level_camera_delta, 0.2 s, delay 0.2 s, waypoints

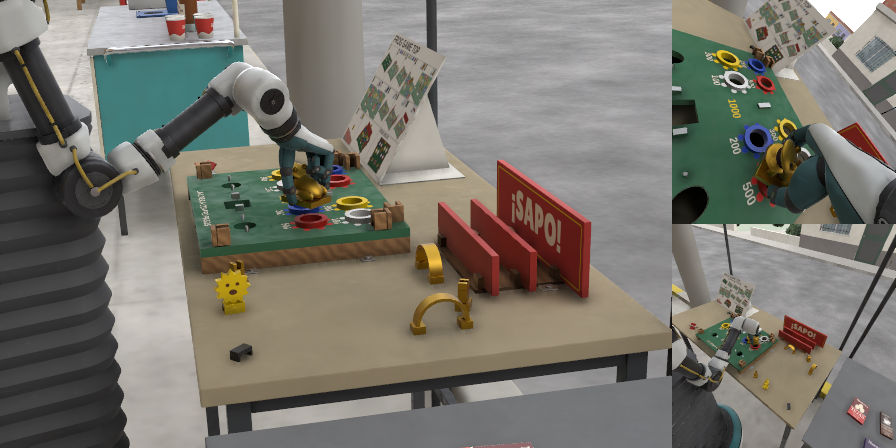R -76 501 1698, 0 100 0, 65 0 76, 46, tips 15 16 124, 24 78 125, 7 78 125, -10 43 56, -22 42 51. Base. Camera 600, -1 31 95, 100 4 0

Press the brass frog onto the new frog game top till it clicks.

R505498534500479499485t502526494i499487498m499486497r500500500l500500500 B500500500
